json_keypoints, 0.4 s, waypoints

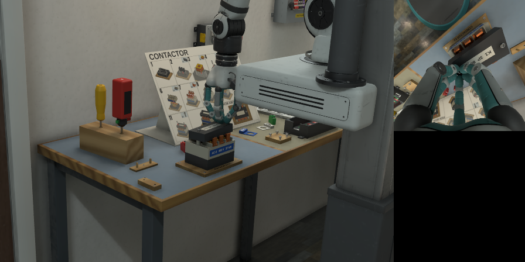R 401 -44 129, 0 0 -100, 100 0 0, 12, tips 0 -14 146, 13 -4 146, 8 12 146, -8 11 146, -13 -4 146. Base. Camera -519 1077 548, 64 -71 -30, -73 -68 4
{"arm": {"points": [400.7, -44.2, 249.3, 384.9, -44.3, 129.3, 417.3, -44.2, 129.4], "thumb": [0.0, -13.9, 146.4], "index": [12.8, -4.0, 146.5], "middle": [8.1, 12.0, 146.4], "ring": [-8.5, 11.4, 146.3], "little": [-13.4, -3.8, 146.1]}, "base": [0.0, 0.0, 0.000]}

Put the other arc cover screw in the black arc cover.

{"arm": {"points": [404.5, -42.6, 248.7, 388.9, -42.8, 128.6, 420.9, -42.7, 128.7], "thumb": [0.0, -14.2, 146.1], "index": [14.1, -5.3, 146.2], "middle": [7.8, 12.0, 146.4], "ring": [-8.5, 11.6, 146.3], "little": [-13.1, -4.3, 146.8]}, "base": [-0.1, 0.0, 0.000]}
